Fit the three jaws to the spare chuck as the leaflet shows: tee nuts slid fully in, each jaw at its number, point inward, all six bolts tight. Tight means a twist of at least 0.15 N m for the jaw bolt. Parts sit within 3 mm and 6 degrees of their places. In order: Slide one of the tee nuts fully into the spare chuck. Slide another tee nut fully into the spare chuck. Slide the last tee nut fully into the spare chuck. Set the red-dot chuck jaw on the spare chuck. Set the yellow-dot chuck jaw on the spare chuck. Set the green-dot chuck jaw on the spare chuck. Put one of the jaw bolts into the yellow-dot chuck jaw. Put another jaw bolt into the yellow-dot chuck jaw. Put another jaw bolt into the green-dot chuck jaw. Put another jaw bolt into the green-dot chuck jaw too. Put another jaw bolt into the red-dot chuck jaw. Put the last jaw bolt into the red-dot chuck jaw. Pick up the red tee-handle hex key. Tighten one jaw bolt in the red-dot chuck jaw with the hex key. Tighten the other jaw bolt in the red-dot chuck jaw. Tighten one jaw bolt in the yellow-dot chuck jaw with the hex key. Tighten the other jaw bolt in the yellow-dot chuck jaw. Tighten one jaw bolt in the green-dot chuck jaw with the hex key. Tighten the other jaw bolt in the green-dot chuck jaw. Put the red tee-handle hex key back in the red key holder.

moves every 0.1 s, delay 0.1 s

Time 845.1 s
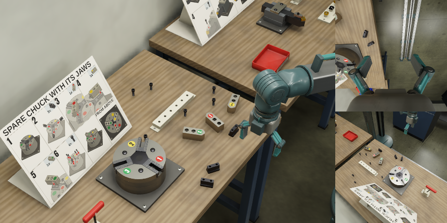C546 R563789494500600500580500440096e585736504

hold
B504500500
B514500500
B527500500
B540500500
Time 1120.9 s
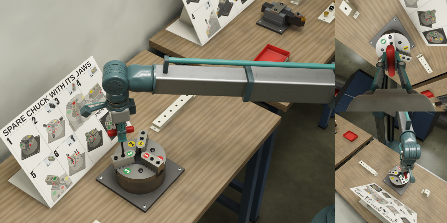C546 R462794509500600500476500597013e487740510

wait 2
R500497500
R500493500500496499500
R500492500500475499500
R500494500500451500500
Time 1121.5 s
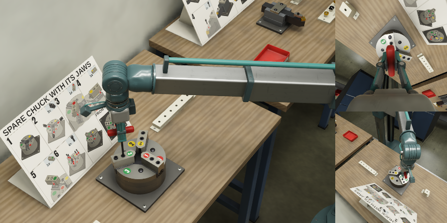C546 R462793509500600500473500596013e487738510

R500498500500434500500
R500500500500427500500
R500500500500425500500
R500500500499424500500
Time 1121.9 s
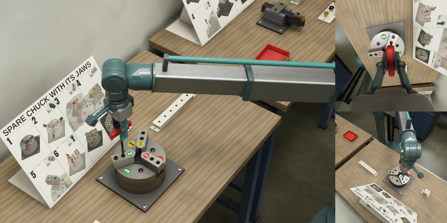C546 R462792509500600500415500553013e487738510

R500500500499423500500
R500501500500423500500
R500500500500423500500
R500500500500424500500
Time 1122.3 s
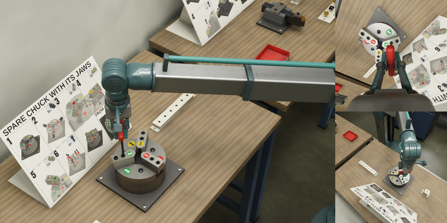C546 R462792509500600500403500478013e487738510

R500500500500424500500
R500500500500423500500
R500500500500423500500
R500500500500423500500
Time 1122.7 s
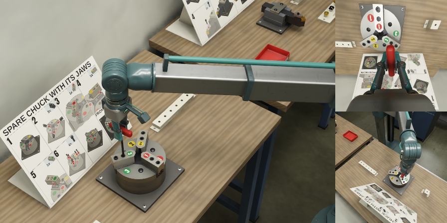C546 R462792509500600500467500406013e487738510

R500500500500423500500
R500500500500423500500
R500500500500424500500
R500501500500424500500
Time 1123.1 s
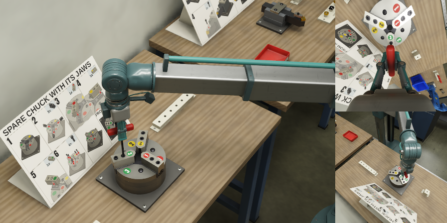C546 R462792509500600500553500415013e487738510

R500501500500423500500
R500500500500423500500
R500500500500423500500
R500500500500423500500
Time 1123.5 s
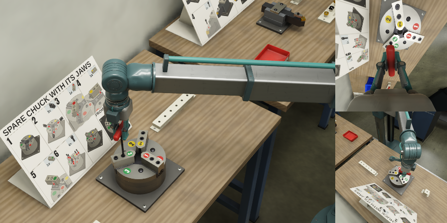C546 R462792509500600500599500489013e487738510

R500500500500423500500
R500500500500428500500
R500501500500449500500
R500503500500472500500
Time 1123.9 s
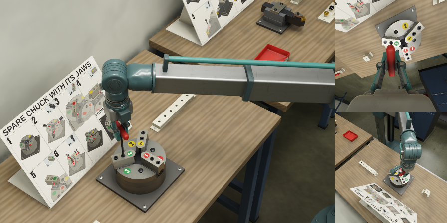C546 R462792509500600500579500562013e487738510

R500504500
R500503500500501500500
R500503500500524500500
R500502500500549500500
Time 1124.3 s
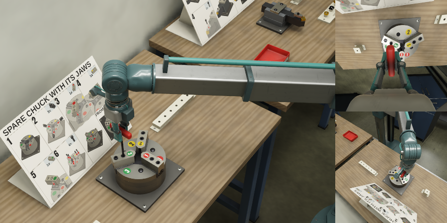C546 R462793509500600500564500577013e487739510

R500501500500566500500
R500500500500573500500
R500500500500575500500
R500500500500576500500
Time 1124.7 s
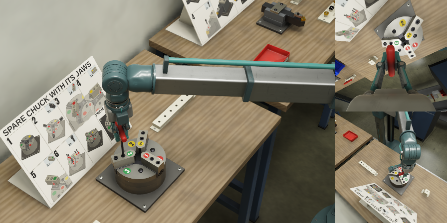C546 R462794509500600500599500514013e487739510

R500500500500577500500
R500500500500577500500
R500500500500577500500
R500501500500576500500
